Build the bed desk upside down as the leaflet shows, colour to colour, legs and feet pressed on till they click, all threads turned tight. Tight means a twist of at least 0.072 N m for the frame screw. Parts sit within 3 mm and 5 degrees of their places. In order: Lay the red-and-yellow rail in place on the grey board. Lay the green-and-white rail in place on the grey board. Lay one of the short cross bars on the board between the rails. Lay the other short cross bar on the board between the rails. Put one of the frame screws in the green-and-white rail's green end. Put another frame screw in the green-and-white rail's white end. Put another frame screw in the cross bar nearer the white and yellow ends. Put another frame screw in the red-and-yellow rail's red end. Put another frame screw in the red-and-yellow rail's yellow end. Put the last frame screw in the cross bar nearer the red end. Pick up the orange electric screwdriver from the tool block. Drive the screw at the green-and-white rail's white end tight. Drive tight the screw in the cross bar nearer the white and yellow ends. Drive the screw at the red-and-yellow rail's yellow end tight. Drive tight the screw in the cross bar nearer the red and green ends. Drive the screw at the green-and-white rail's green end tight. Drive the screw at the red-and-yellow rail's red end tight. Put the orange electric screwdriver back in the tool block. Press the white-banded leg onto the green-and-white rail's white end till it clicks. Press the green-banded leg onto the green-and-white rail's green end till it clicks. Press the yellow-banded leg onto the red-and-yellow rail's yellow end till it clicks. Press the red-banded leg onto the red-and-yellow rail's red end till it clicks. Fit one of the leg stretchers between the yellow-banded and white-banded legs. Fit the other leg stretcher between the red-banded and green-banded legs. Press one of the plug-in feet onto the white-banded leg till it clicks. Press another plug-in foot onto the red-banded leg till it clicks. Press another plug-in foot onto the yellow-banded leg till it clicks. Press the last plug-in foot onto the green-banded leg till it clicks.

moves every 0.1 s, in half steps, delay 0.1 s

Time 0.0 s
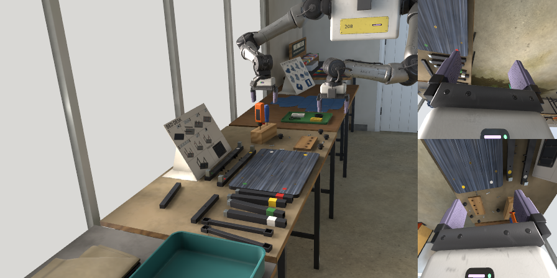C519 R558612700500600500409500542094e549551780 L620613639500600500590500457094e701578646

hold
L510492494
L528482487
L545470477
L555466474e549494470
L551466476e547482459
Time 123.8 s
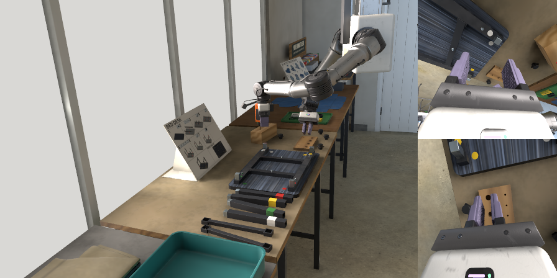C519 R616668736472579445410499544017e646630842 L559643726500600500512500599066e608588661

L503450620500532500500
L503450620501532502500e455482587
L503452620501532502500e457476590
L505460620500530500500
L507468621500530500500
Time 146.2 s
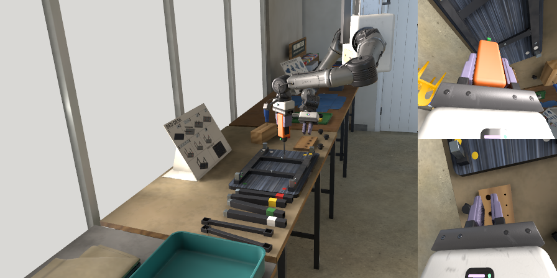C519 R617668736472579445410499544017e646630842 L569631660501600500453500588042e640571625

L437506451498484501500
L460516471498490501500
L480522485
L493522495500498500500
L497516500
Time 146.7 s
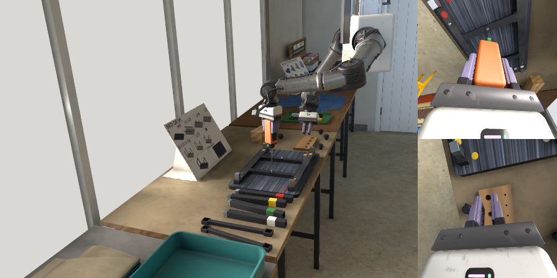C519 R617668736472579445410499544017e646630842 L557635651501600500444500583042e634574629

hold
L500502500
hold
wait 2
L499502498
L499508498
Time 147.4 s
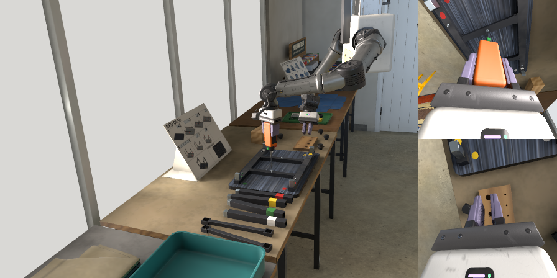C519 R616668736472579445410499544017e646630842 L557636651501600500444500583042e634575629

L499516498
L500518500
L500520500
L500524500498500501500
L503526500
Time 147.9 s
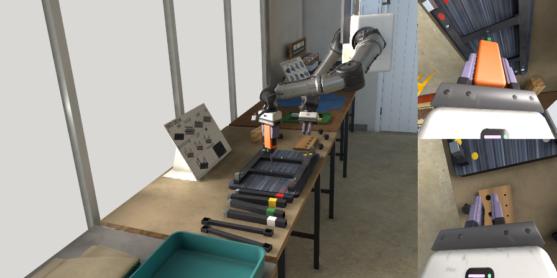C519 R616668736472579445410499544017e646630842 L557639651501600501444500583042e633576630

L504526502
hold
hold
hold
hold
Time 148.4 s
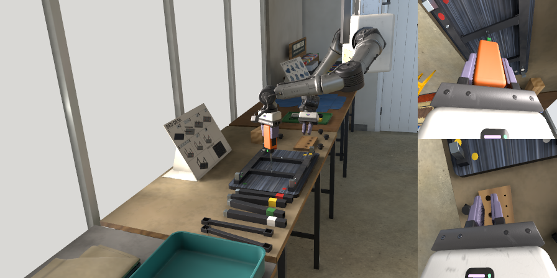C519 R616668736472579445410499544017e646630842 L557639651502600501444500583042e633576630

hold
hold
hold
hold
hold
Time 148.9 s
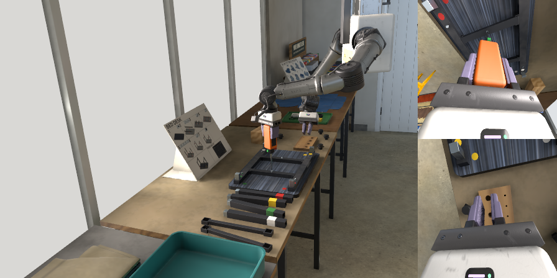C519 R616668736472579445410499544017e646630842 L557639651502600501444500583042e633576630

hold
hold
hold
hold
hold
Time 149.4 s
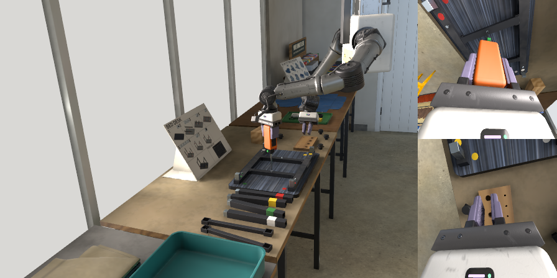C519 R616668736472579445410499544017e646630842 L557639651502600501444500583042e633576630

hold
hold
hold
hold
hold
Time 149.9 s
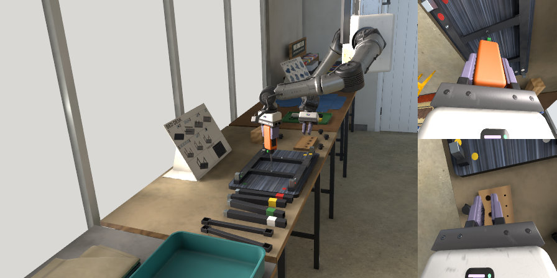C519 R616668736472579445410499544017e646630842 L557640651501600501444500583042e633576630

hold
hold
hold
hold
hold
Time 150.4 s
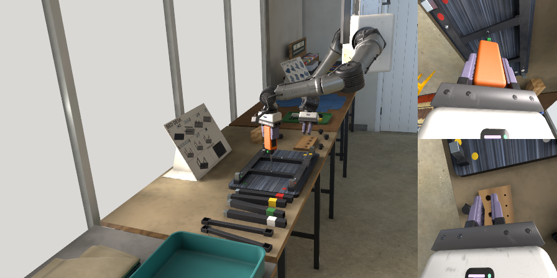C519 R616668736472579445410499544017e646630842 L557640651501600501443500582042e633576630

hold
hold
hold
hold
hold
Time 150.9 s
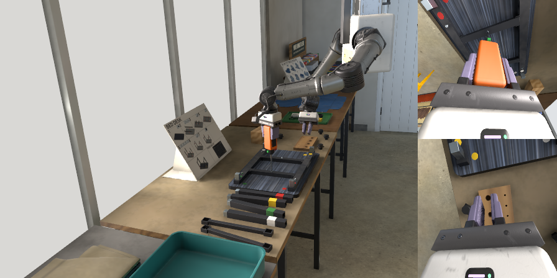C519 R616668736472579445410499544017e646630842 L557640651501600500442501581042e633576630

hold
L503508500498502501500
L503498500498498501500
L503482500
L497468500
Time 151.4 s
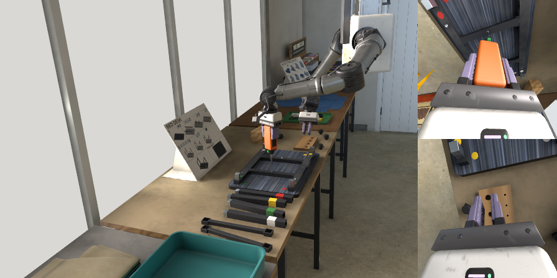C519 R617668737472579445410499544017e646630842 L557640651500600500441500581042e634576629

L467462498e475486513
L435470499
L403476502501502502500
L386478500501504502500
L388484499
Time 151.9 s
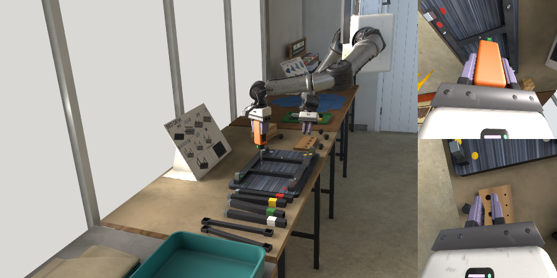C519 R617668736472579445410499544017e646630842 L540632651501600501442500582042e620576640

L401490499498502501500
L429506499498502501500
L457520499
L482526497
L493520498
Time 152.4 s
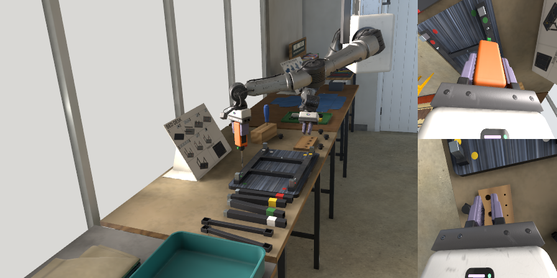C519 R617668737472579445410499544017e646630842 L524635651500600501443500582042e604575661

L497512500
hold
hold
hold
hold
L499502498
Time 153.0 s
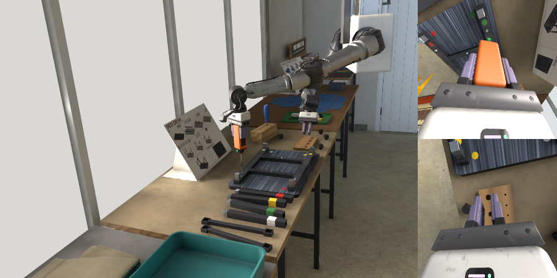C519 R617668736472579445410499544017e646630842 L524636651500600500443500582042e603576662

L499508498
L500514500
L500518500
L500520500
R500500500 L500524500
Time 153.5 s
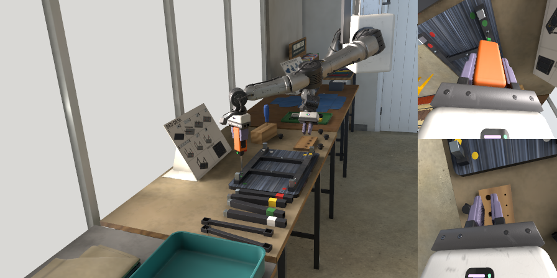C519 R616668736472579445410499544017e646630842 L523639650501600501443500582042e602577665

hold
hold
hold
hold
L504524502
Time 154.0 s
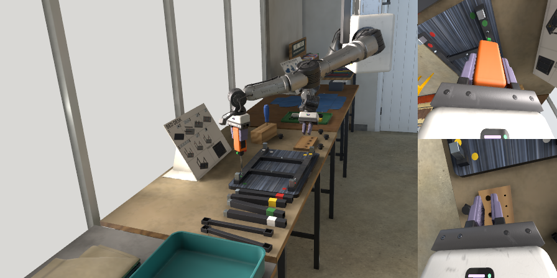C519 R616668736472579445410499544017e646630842 L523639650501600501443500582042e601577666

hold
hold
hold
hold
hold
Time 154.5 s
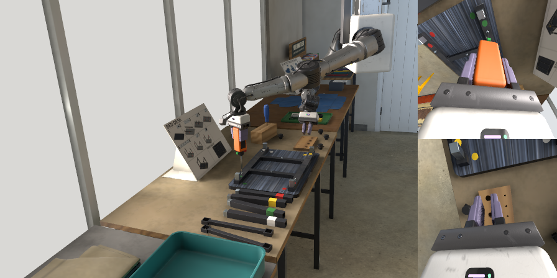C519 R616668736472579445410499544017e646630842 L523639650501600501443500582042e602577666

hold
hold
hold
hold
hold
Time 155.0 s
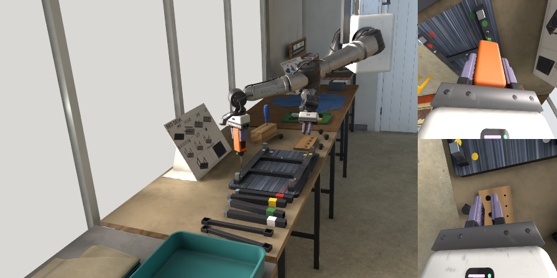C519 R616668736472579445410499544017e646630842 L523639650501600501443500582042e602577666

hold
hold
hold
hold
hold
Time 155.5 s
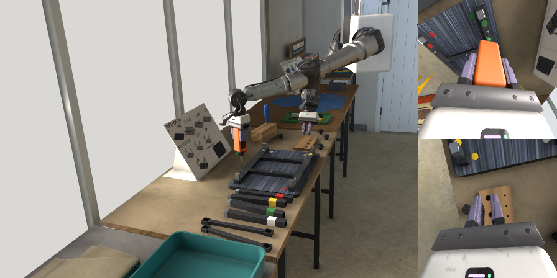C519 R616668736472579445410499544017e646630842 L523640650501600501443500582042e602577666

hold
hold
hold
hold
hold
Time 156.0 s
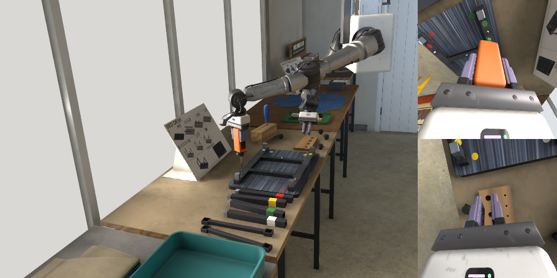C519 R616668736472579445410499544017e646630842 L523640650501600501443500582042e602577666

hold
hold
hold
hold
hold
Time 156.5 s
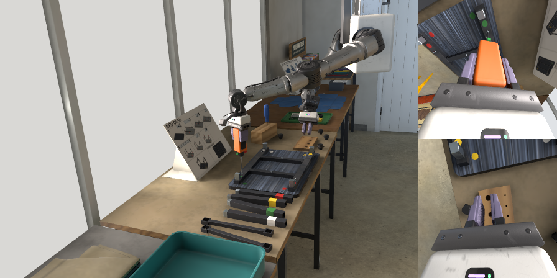C519 R616668736472579445410499544017e646630842 L523640650501600501443500582042e602577666

hold
hold
hold
hold
hold
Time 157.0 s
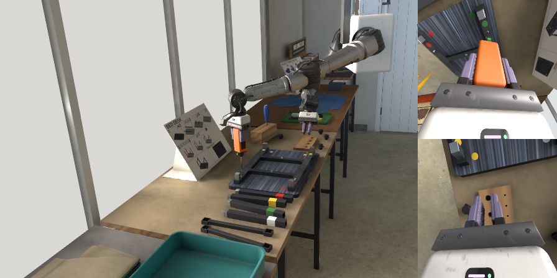C519 R616668736472579445410499544017e646630842 L523640650501600500441500581042e602577666

hold
hold
L503508500500502503500
L503498500498498501500
L501482502498498501500
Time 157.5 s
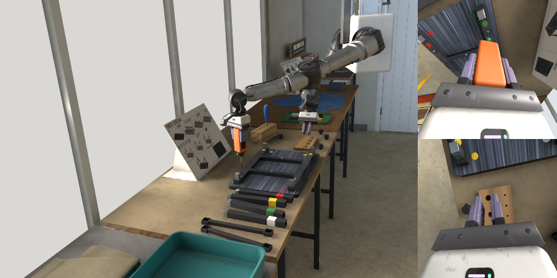C519 R616668736472579445410499544017e646630842 L524640651500600500441500581042e602578665

L505468496
L524464482
L551476468e557494406
L587484454502502499500e585494383
L606486446e604488381
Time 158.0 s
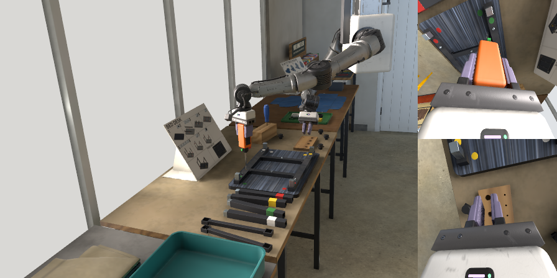C519 R617668736472579445410500544017e646630842 L533634645500600500441500581042e614576647

L615486442502502499500e612482390
L618488442e613474404
L621490442500502500500e612466416
L620490445500502500500e614456427
L609494450
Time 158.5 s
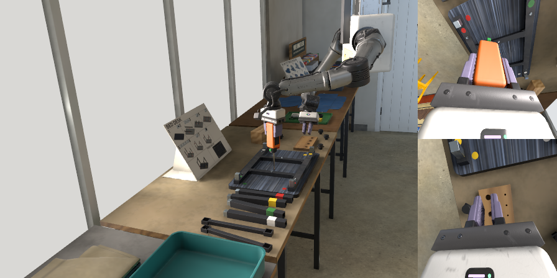C519 R617668736472579445410500544017e646630842 L564632631500600500443500582042e643569623

L591498456500502500500
L560512472
L533522486
L512524495
L503516497
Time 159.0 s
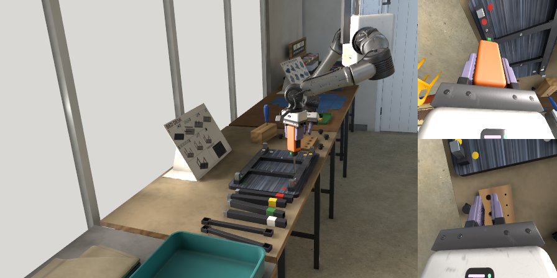C519 R617668737472579445410499544017e646630842 L578635625500600500444500583042e655564617

L500508497
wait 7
L499498498
hold
hold
hold
L500504500
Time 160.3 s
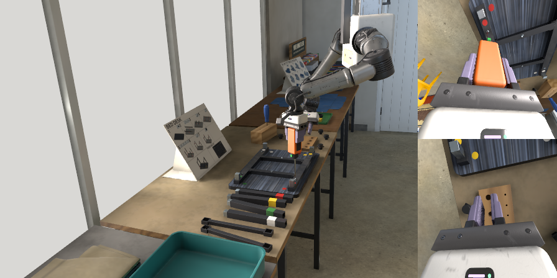C519 R617668736472579445410499544017e646630842 L578636625500600500444500583042e655564617

L500510500
L500516500
L500518500
L500520500
L500526500
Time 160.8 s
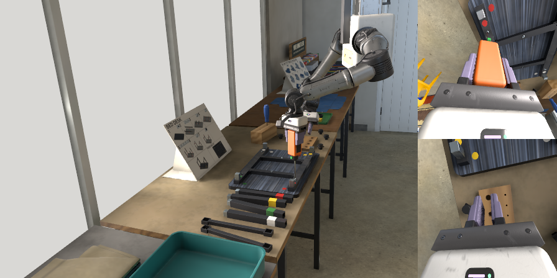C519 R616668736472579445410499544017e646630842 L578639625501600501444500583042e654565618

L500522500
hold
hold
hold
hold
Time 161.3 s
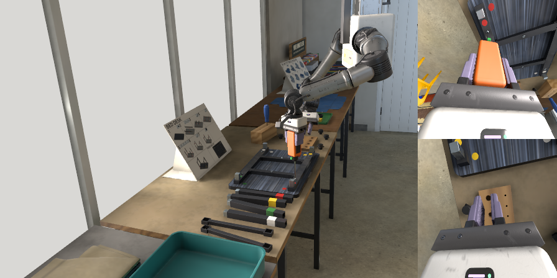C519 R616668736472579445410499544017e646630842 L577639624502600501444500583042e653566618

hold
hold
hold
L503522500
hold
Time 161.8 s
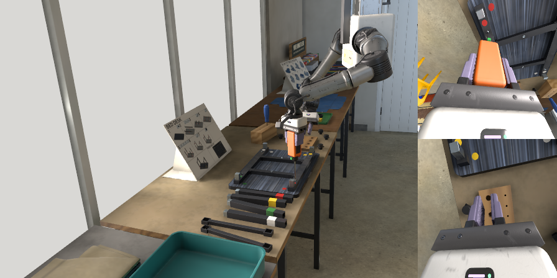C519 R616668736472579445410499544017e646630842 L577639624502600501444500583042e653566618

hold
hold
hold
hold
hold
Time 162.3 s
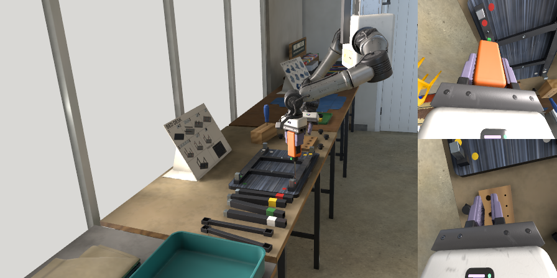C519 R616668736472579445410499544017e646630842 L577640624502600501444500583042e653566618

hold
hold
hold
hold
hold
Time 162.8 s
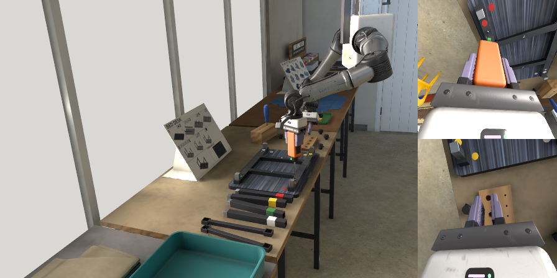C519 R616668736472579445410499544017e646630842 L577640624502600501444500583042e653566618

hold
hold
hold
hold
hold
